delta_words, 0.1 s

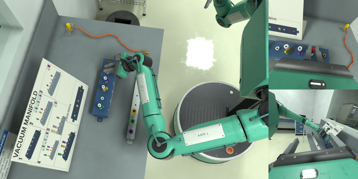R 262 883 762, -43 7 -90, -86 -33 39, 110. L -131 1119 539, -79 60 12, 15 0 99, 13. Base. Camera 1217, 0 93 36, 100 0 0

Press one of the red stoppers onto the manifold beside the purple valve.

R right 0 tipaway 0 L down 5 tipaway 0 close 13 B500500500
